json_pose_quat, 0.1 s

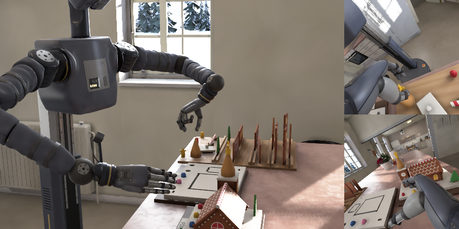R 533 -234 1024, 13 89 -44, 98 -4 20, 96, tips 15 -12 123, 21 106 124, 4 106 125, -13 107 122, -28 104 102. L 327 338 1019, 1 -1 -100, 89 45 0, 35, tips 15 -22 124, 24 -71 125, 7 -72 125, -10 -40 66, -21 -40 59. Base. Camera 1211 -1238 1480, -51 83 -22, 85 52 -2
{"right": {"position": [0.533, -0.234, 1.024], "rotation": [0.298, -0.576, -0.625, -0.435], "gripper": 0.096, "thumb": [0.015, -0.012, 0.123], "index": [0.021, 0.106, 0.124], "middle": [0.004, 0.106, 0.125], "ring": [-0.013, 0.107, 0.122], "little": [-0.028, 0.104, 0.102]}, "left": {"position": [0.327, 0.338, 1.019], "rotation": [0.007, 0.526, 0.851, -0.003], "gripper": 0.035, "thumb": [0.015, -0.022, 0.124], "index": [0.024, -0.071, 0.125], "middle": [0.007, -0.072, 0.125], "ring": [-0.010, -0.040, 0.066], "little": [-0.021, -0.040, 0.059]}, "base": [0.000, 0.000, 0.000]}

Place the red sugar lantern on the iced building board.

{"right": {"position": [0.533, -0.235, 1.024]}, "left": {"position": [0.309, 0.392, 1.005], "rotation": [0.001, 0.530, 0.848, 0.000]}}
